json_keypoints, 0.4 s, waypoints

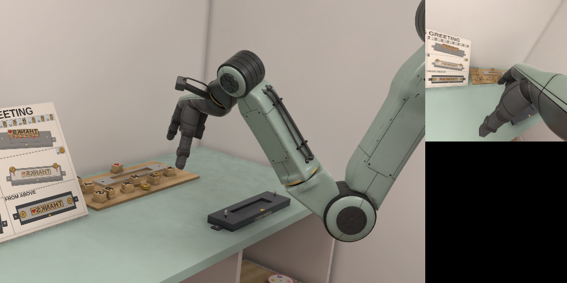R 547 206 245, 31 11 -94, 78 -59 19, 80, tips 20 -13 147, 20 121 150, 8 52 91, -13 48 80. Base. Camera -266 1104 585, 60 -76 -26, -77 -64 8
{"arm": {"points": [510.0, 193.7, 358.1, 508.1, 236.2, 235.2, 586.6, 176.7, 254.4], "thumb": [19.5, -13.0, 147.5], "index": [19.9, 120.7, 149.8], "middle": [7.6, 52.1, 91.2], "ring": [-13.2, 48.2, 80.4]}, "base": [0.0, 0.0, 0.000]}

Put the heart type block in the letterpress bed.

{"arm": {"points": [529.7, 186.6, 362.3, 528.8, 219.4, 239.8, 595.9, 174.5, 254.8], "thumb": [19.7, 1.0, 148.4], "index": [19.9, 106.9, 150.1], "middle": [7.7, 52.8, 89.4], "ring": [-13.0, 48.1, 80.7]}}
